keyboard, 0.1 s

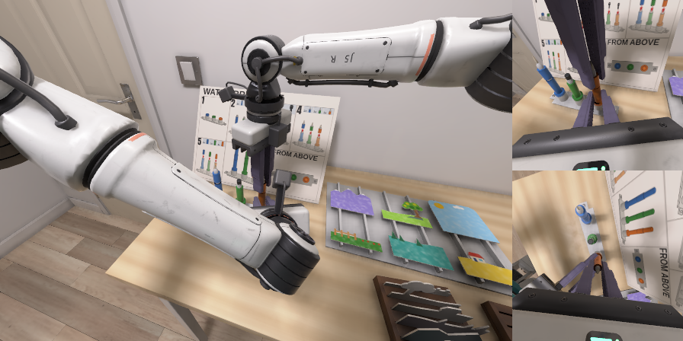R 15 302 335, 0 100 0, 64 0 76, 19. L 15 359 329, -8 54 83, 100 0 9, 18. Base. Head -12 38. Camera 1269, 0 62 79, 100 0 0

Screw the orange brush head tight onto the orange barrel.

R> e13 x6 L> x4
